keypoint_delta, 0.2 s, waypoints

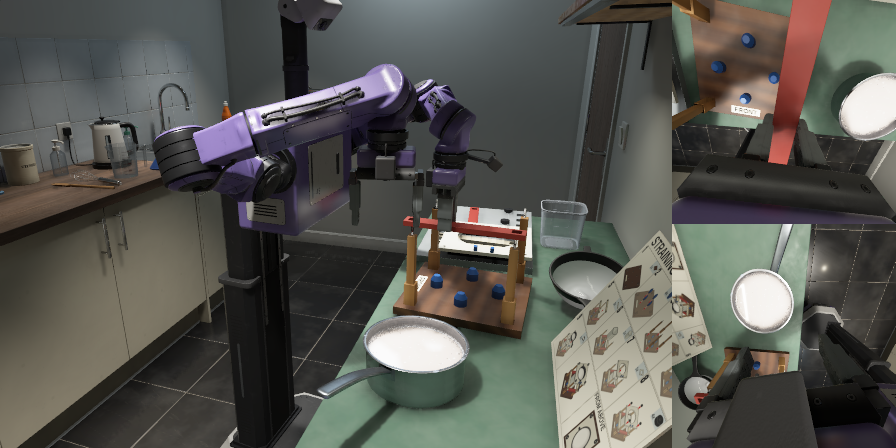R 82 275 828, 0 100 0, -99 0 14, 94. L 230 349 1012, 0 100 1, -42 1 -91, 31. Base. Camera 578, -1 32 95, 100 2 0

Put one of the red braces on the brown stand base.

R500500500 L500520501513500525488501471 B500500500
